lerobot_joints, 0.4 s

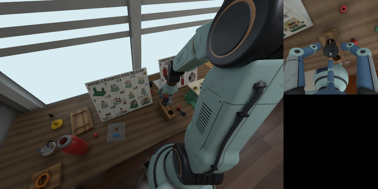R joints 25 9 126 3 42 115, 334 -153 136, -1 0 -100, -78 -62 0, 60, tips 0 -38 146, 33 19 146, -33 19 146. Torso joints 318. Base. Head -25 50. Camera 38 177 666, 58 -27 -76, -42 -91 0
{"j1.pos": 24.7, "j2.pos": 9.1, "j3.pos": 125.9, "j4.pos": 2.7, "j5.pos": 41.7, "j6.pos": 114.8, "grip.pos": 42, "thumb_x.pos": 0.0, "thumb_y.pos": -37.7, "thumb_z.pos": 146.4, "index_x.pos": 32.7, "index_y.pos": 19.3, "index_z.pos": 146.2, "middle_x.pos": -33.1, "middle_y.pos": 18.6, "middle_z.pos": 146.1, "t1.pos": 318.0, "forward.pos": 0.0, "left.pos": 0.0, "turn_left.pos": 0.0, "pan.pos": -25.0, "tilt.pos": 49.9}

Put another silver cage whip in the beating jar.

{"j1.pos": 24.7, "j2.pos": 9.7, "j3.pos": 126.3, "j4.pos": 2.7, "j5.pos": 40.5, "j6.pos": 114.7, "grip.pos": 37, "thumb_x.pos": 0.0, "thumb_y.pos": -31.7, "thumb_z.pos": 146.4, "index_x.pos": 28.7, "index_y.pos": 16.3, "index_z.pos": 146.2, "middle_x.pos": -28.1, "middle_y.pos": 16.6, "middle_z.pos": 146.1, "t1.pos": 318.0, "forward.pos": 0.0, "left.pos": -0.1, "turn_left.pos": 0.0, "pan.pos": -24.9, "tilt.pos": 50.0}
